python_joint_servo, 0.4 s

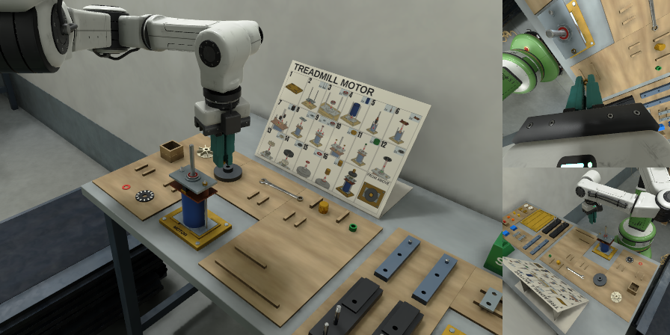R joints -48 74 93 129 -76 -97 28, 626 -87 222, 0 0 -100, 95 -31 0, 9. Torso joints 520. Base. Camera 112 -620 686, 63 56 -55, 68 -73 3
arm.servo_j([-0.840, 1.300, 1.623, 2.246, -1.322, -1.699, 0.484])
arm.gripper.move(0.009)
torso.move(0.520)
base.move(0.000, 0.000, 0.000)

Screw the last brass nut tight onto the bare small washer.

arm.servo_j([-0.969, 1.344, 1.609, 2.283, -1.375, -1.688, -0.297])
arm.gripper.move(0.006)
